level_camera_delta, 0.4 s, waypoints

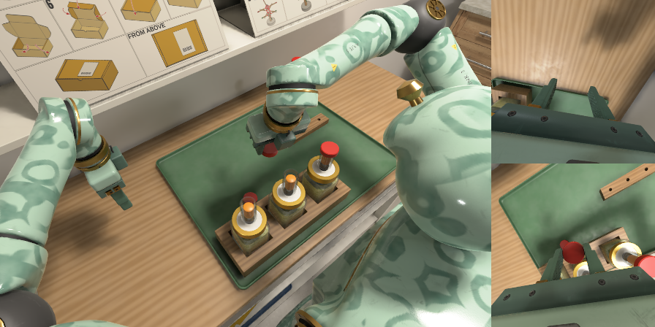R 37 444 393, -12 95 29, 93 0 36, 39. L -295 482 300, -1 100 -1, -59 0 81, 60. Base. Camera 662, -3 79 61, 100 4 0

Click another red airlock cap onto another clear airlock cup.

R468480410500500500461 L500500500
